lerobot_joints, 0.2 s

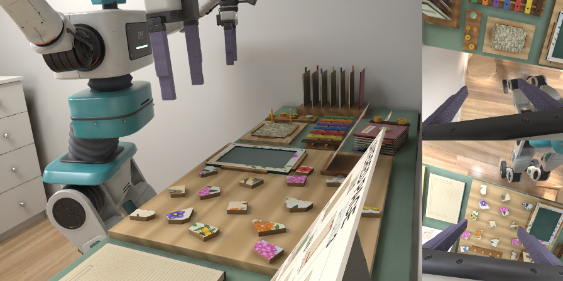R joints 4 126 10 114 -52 85 -144, 347 -374 1082, 5 1 -100, 20 98 2, 128. L joints 111 69 -84 114 -72 110 -132, 370 328 1054, 0 0 -100, 0 -100 0, 128. Torso joints 331. Base. Camera 518 -1116 1203, -16 94 -30, 99 15 -7
{"right_j1.pos": 4.2, "right_j2.pos": 126.1, "right_j3.pos": 10.0, "right_j4.pos": 113.9, "right_j5.pos": -51.9, "right_j6.pos": 84.7, "right_j7.pos": -143.6, "right_grip.pos": 100, "left_j1.pos": 111.0, "left_j2.pos": 69.2, "left_j3.pos": -83.8, "left_j4.pos": 113.7, "left_j5.pos": -71.9, "left_j6.pos": 110.2, "left_j7.pos": -131.9, "left_grip.pos": 100, "t1.pos": 330.6, "forward.pos": 0.0, "left.pos": 0.0, "turn_left.pos": 0.0}

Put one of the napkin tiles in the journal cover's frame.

{"right_j1.pos": 12.3, "right_j2.pos": 122.4, "right_j3.pos": 0.9, "right_j4.pos": 116.0, "right_j5.pos": -54.6, "right_j6.pos": 84.8, "right_j7.pos": -142.9, "right_grip.pos": 100, "left_j1.pos": 110.9, "left_j2.pos": 69.2, "left_j3.pos": -83.8, "left_j4.pos": 113.7, "left_j5.pos": -72.0, "left_j6.pos": 110.2, "left_j7.pos": -131.9, "left_grip.pos": 100, "t1.pos": 330.7, "forward.pos": 0.0, "left.pos": 0.0, "turn_left.pos": 0.0}
